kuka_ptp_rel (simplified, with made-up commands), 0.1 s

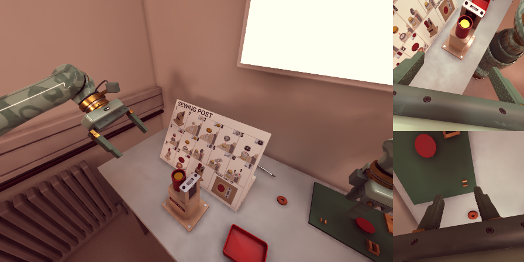R joints 105 85 -104 113 -123 99 -55, 400 -438 124, 0 1 -100, -80 60 0, 51. L joints 95 52 -76 86 160 -107 -36, 505 209 261, -19 -62 -76, -96 29 0, 110. Torso joints 292. Base. Camera 172 3 543, 81 3 -59, 3 -100 0

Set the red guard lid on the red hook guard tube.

R: PTP_REL {A1 -0.97, A2 1.22, A3 0.07, A4 -3.08, A5 0.61, A6 -1.25, A7 -3.74}
